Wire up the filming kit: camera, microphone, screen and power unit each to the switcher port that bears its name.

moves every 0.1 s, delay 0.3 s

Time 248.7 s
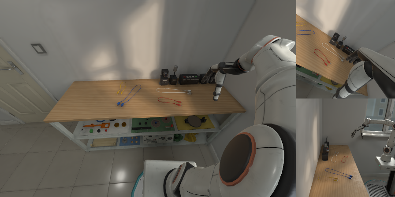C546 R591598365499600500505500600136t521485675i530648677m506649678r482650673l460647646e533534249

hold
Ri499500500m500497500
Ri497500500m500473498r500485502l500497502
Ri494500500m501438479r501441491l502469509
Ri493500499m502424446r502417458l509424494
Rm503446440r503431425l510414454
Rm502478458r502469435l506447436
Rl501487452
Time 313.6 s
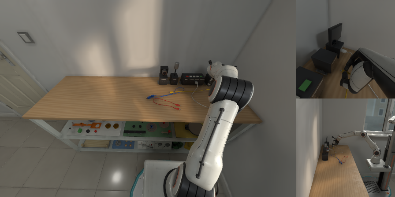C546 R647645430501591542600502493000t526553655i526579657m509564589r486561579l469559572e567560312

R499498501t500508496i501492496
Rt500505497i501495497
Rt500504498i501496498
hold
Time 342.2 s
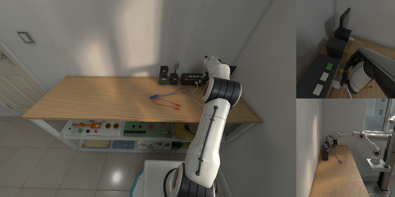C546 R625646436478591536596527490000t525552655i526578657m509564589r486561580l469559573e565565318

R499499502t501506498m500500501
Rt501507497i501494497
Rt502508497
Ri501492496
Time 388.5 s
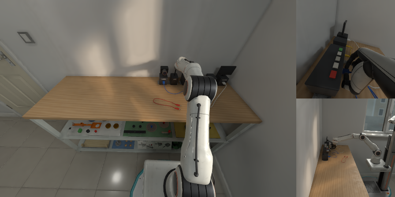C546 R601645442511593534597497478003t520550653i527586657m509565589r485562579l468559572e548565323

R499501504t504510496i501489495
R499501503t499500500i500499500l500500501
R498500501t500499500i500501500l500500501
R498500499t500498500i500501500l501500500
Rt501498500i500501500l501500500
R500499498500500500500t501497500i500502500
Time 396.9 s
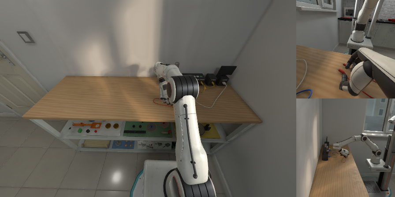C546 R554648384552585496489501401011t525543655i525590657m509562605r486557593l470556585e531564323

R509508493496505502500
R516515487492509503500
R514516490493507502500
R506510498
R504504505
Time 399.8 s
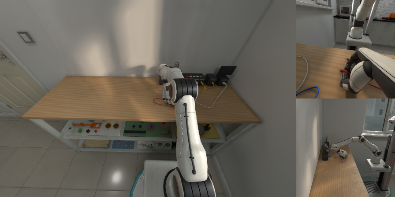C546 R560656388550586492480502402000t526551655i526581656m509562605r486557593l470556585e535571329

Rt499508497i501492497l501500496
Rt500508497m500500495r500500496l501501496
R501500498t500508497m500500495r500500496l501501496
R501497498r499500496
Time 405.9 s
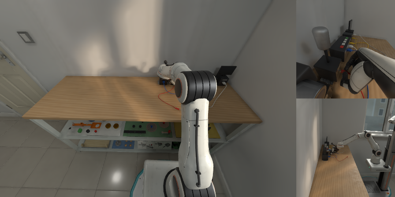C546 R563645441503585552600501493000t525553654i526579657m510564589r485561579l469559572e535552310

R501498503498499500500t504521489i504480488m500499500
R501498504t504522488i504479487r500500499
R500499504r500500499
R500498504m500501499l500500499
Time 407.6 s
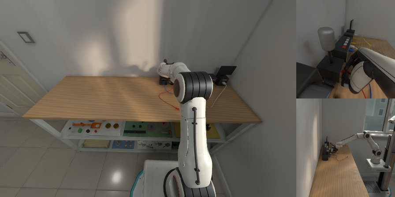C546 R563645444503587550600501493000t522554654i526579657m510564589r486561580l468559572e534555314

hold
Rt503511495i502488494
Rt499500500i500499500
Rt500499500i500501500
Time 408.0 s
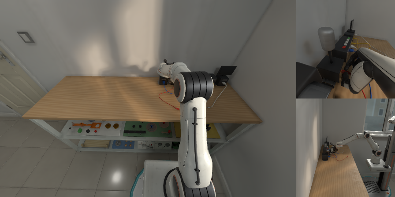C546 R563645444502587550600501493000t522554654i526579657m510564589r486561580l468559572e535554313

Rt500498500i500502500
Rt501497500i500502500
R501500499t500497500i499503500
Rt501495500i499507499m500498506r500500504l501498504
Ri499505499m500497510r500499506
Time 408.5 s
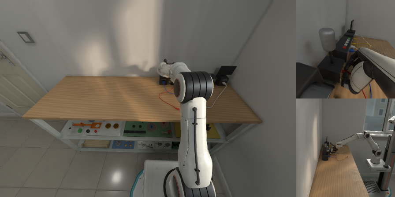C546 R562645444502586550600501494000t522552654i527581657m510564589r486561580l468559572e535554313

Rm499497511r501495507l501497508
Rt501499500m499500509r500498507l500499505
Rm499501506r500501505l500500505
Rm500500503r499501505l501500502
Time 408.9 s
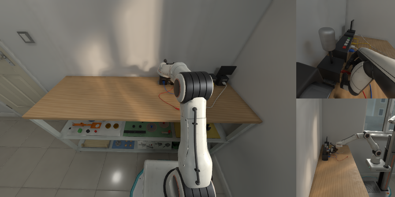C546 R563645444502587550600501494005t523547654i525587657m510562597r486560584l469557576e535554313

Rm500500502r500500503l501500502
Rm500500502l501500502
Rr500499502l500500502
R500497499t500497500i499502500
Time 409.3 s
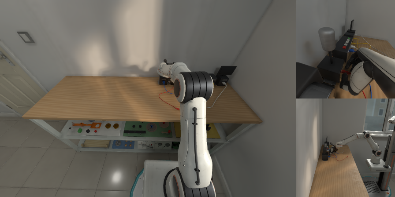C546 R563645444502586550600501494006t524547654i525587657m509561604r486558592l469556582e535554313

R500494498l501499501
R500491495l501499501
R500489490
R500488484500501500500
R499488476500504500500
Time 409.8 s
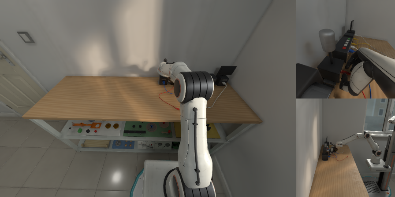C546 R563643444502586550600501494010t524544654i525589657m509561605r486557594l470556584e535554313

R497491470500511500500
R494494467500520500500
R492498466500526500500
R491500466500528500500
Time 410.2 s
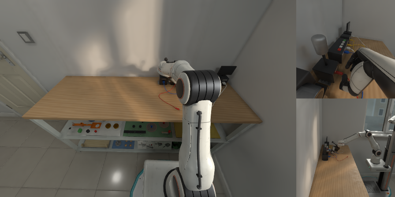C546 R562639436505586550599501489010t524544654i525589657m509561605r486557594l470555585e534550307

R491501465499529500500
R491501466499529500500
R491501466499529500500
R491501466499529500500
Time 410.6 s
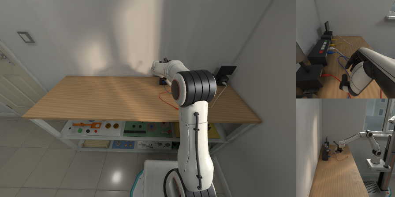C546 R560638421523586547588502453010t524544654i525589657m509561606r486557594l470555585e531549306

R492501466499530500500
R492502466499530500500
R492502466499529500500
R493503466499529500500
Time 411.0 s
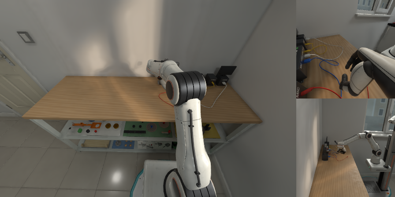C546 R557638405540585533561502421010t524544654i525589657m509561606r486557594l470555585e528553310

R494505467499529500500
R495508468499529500500
R495509470499528501500
R496511473500525501500
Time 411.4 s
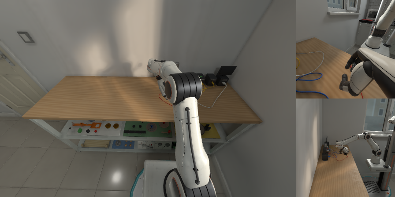C546 R554639390550585513522502403010t524544654i525589657m509561606r486557594l470555585e528556315

R497515479500521501500
R499518487499516500500
R499515493499509501500
R500508497500504501500
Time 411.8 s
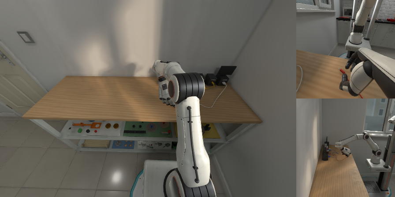C546 R551643376552585494484503401010t524544654i525589657m509561606r486557594l470555585e531558317

R501502498
hold
hold
hold
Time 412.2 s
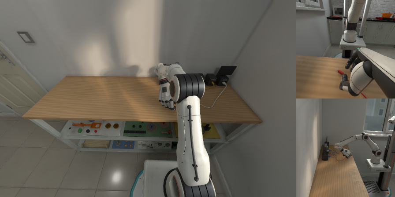C546 R551649374551585487472502404010t524544654i525589657m509561606r486557594l470555585e533560319

R508507496500501501500
R514514493500502502500
R512515494
R504511497
R500509499
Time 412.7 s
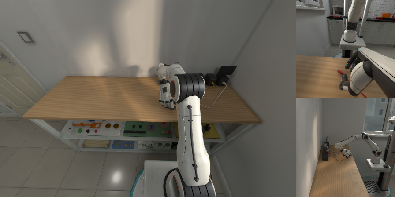C546 R552650373550586487472502404010t524544654i525589657m509561606r486557594l470555585e534560319

R500506500
R500504499
R500504499
Ri499501501
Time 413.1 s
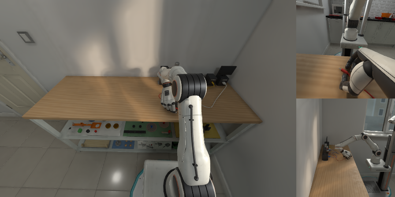C546 R555656372549586486470502405010t524544654i525589656m509561605r486557594l470555585e535560320

Rt499499501
Rt499503501i500499501
Rt499505501i500497501
hold
Ri500496501
Rt499502500i500496501
Rt499502500
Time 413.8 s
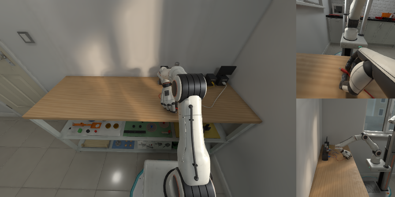C546 R555656372549586487470502404008t525546654i525588656m509561605r486557594l470555585e535560320

Rt498503500i500496501
Ri500496501
Rt499503501i500496501
Rt499503501i500496501
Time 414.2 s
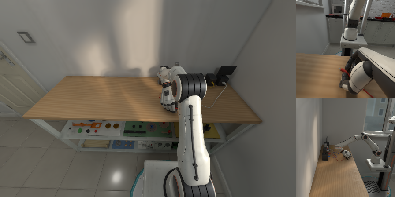C546 R554656372548586487470502405003t526549654i526584656m509561605r486557594l470555585e535560320

Rt499499500i500501500
Rt499502499i500497499m500500498r500500498l500500499
Rt499505497i501494497m500500495r500500496l501500496
Rt499508497i501492497r500500496
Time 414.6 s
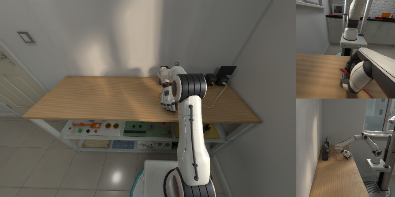C546 R554656372548586487470502405000t526551655i526581656m509561605r486557594l470555585e535560320

Rm500500495r500500496l501501496
R501501499t500508498i501493498m500500495r500500496l501501496
R501498499r500500496
R501493499i501493497m500500496r500501496l500501497
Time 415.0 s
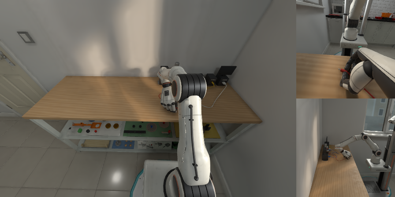C546 R555656372549586487470502405000t526552653i526579655m509562601r486557591l470555581e535560320

R501488499t500509497i501492496m500500496r500501496l500501497
R501486499t501506498i501494497m500500496r500501496l500501497
R501487499t501503499i501496499m500500496r500501496l500501497
R501490499m500501497
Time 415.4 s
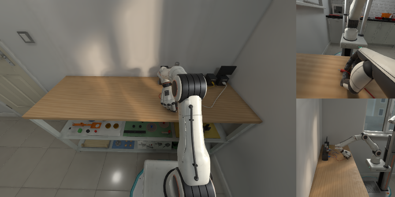C546 R555655372549586486470502405000t525553654i526579656m509562596r486557586l470557577e535560319

R500494500m500502498r499502498l500501498
Rl500501499
hold
Rr500502499
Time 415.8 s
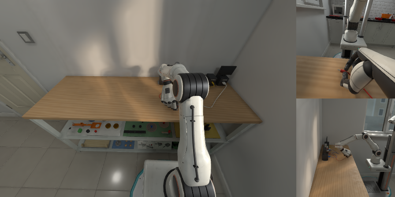C546 R555650372548587487471502404000t525552654i526579657m509562591r486558581l469558573e535558317

hold
R501498500500499500500
R505491505499493500500
R509483512498485501500
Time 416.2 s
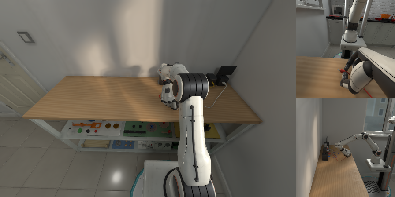C546 R555649372549586486470502405000t525552654i526579657m509564590r486560580l469559572e535558318

R513481519498479501500t501504498i500496498
R516484524498475500500t501505498i501495497
R518488527497473499500t501506497m500500499
R519490529497472499500t501508497i501493496
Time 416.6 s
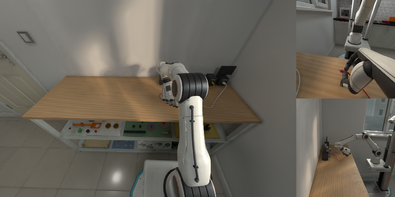C546 R557645376549587492485500401000t525552654i526579657m509564590r486561580l469559572e534558317

R520493530497471499500t501508496
R521496530498471498500t501509495i501492495
R521498530498471498500
R521498530498472498500t502510496i502491496
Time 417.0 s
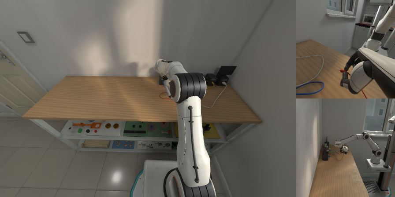C546 R565640389548587508525495403000t525552655i526579656m509564589r486561580l469559572e532558317

R521499530498471498500
R521500530499471498500
R521501530500471498500
R521502530499471498500
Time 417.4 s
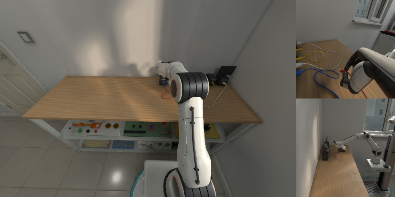C546 R574639404543587523562490423000t525553654i526579657m509564589r486561580l469559572e532556314

R521504529499472497500
R521506529500472497500
R517507527501474498500
R513506525501478498500
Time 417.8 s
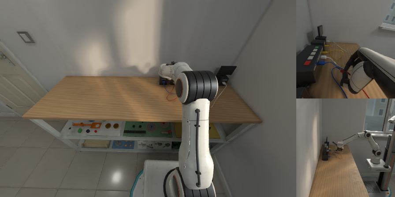C546 R583640418533587537589485456000t525553655i527579657m509564589r486561580l469559572e535552310

R508506524501484498500
R504505522501490499500
R502503514
R501501505502498500500
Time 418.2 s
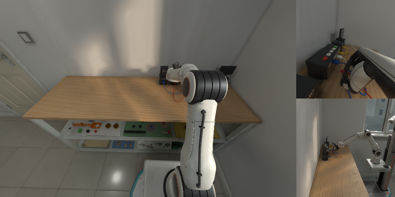C546 R589644431521587545598482490000t525553655i527579657m509564589r486561580l469559572e540550308

Rt502508496i501492495
R501499499501500500500t501505498i500495497m500501500
Ri500496497
hold
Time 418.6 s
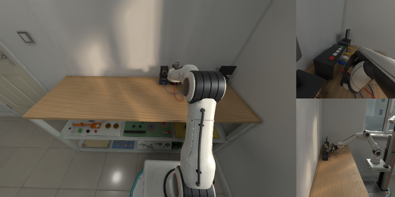C546 R589645436519586547598481496000t525553655i527579657m509564589r486561580l469559572e541552310

hold
R501498501498502500500t502507497i501493497m500499501r500500501l501500501
R501497502496503501500t502510495i502490495
R500498503t502511494i502489494r499500500l501500500
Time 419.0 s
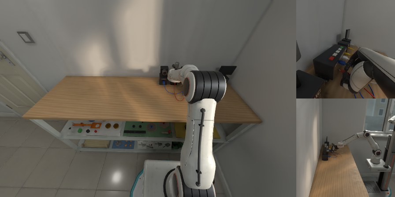C546 R589645436519586547598481496000t525553655i526579657m509564589r486561580l469559572e541552310

R501498502499500500500t503514493i503487493
R501498502t502513494i502488493m500501499r499501498l500500499
R501499503t502510495i502490495
R500500503
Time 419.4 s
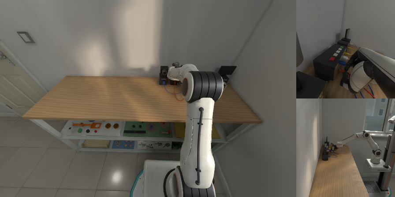C546 R590645437519588544598482494000t525553655i526579657m509563589r486561580l469559573e541554312

R500499503
R500498503500501500500t502512494i501489494
R500498503t503514493i502487492
R500498504t504516492i503485491
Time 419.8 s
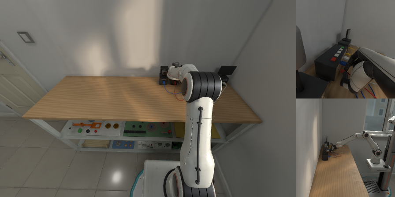C546 R590645438519588543598481494000t525553655i527578657m509564589r485561579l468559572e541555313

R500498504t504518491i504483490
R500499504t504520489i504482488
R500498504t505522488i505480487
R500498505
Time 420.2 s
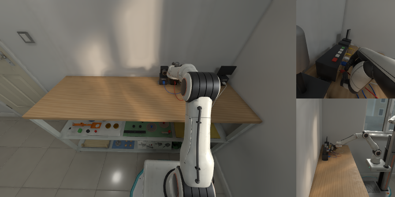C546 R590645440520588543598481494000t525553655i526579657m509564589r485561579l468559572e541556314

R500498506
R500498507501501500500t505522488
R500497508
R500497507
